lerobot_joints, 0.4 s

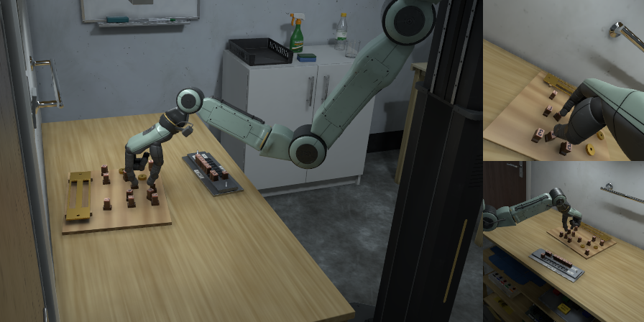R joints 27 23 89 16 -75 -17, 689 -215 75, 7 6 -100, 99 -12 6, 10, tips 20 35 149, 21 77 150, 8 53 89, -13 48 79. Torso joints 623. Base. Camera 795 1110 774, -26 -86 -43, -96 26 4
{"j1.pos": 26.6, "j2.pos": 23.2, "j3.pos": 89.4, "j4.pos": 16.4, "j5.pos": -75.4, "j6.pos": -17.3, "grip.pos": 9, "thumb_x.pos": 19.7, "thumb_y.pos": 35.5, "thumb_z.pos": 148.9, "index_x.pos": 20.8, "index_y.pos": 76.8, "index_z.pos": 150.3, "middle_x.pos": 8.1, "middle_y.pos": 52.9, "middle_z.pos": 89.0, "ring_x.pos": -13.2, "ring_y.pos": 48.4, "ring_z.pos": 79.5, "t1.pos": 623.1, "forward.pos": 0.0, "left.pos": 0.0, "turn_left.pos": 0.0}

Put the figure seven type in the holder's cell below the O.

{"j1.pos": 18.3, "j2.pos": 32.5, "j3.pos": 73.0, "j4.pos": 5.7, "j5.pos": -65.6, "j6.pos": -7.9, "grip.pos": 9, "thumb_x.pos": 19.8, "thumb_y.pos": 35.5, "thumb_z.pos": 148.9, "index_x.pos": 20.7, "index_y.pos": 76.6, "index_z.pos": 150.3, "middle_x.pos": 8.1, "middle_y.pos": 52.8, "middle_z.pos": 88.5, "ring_x.pos": -13.2, "ring_y.pos": 48.3, "ring_z.pos": 79.6, "t1.pos": 623.1, "forward.pos": 0.0, "left.pos": 0.0, "turn_left.pos": 0.0}
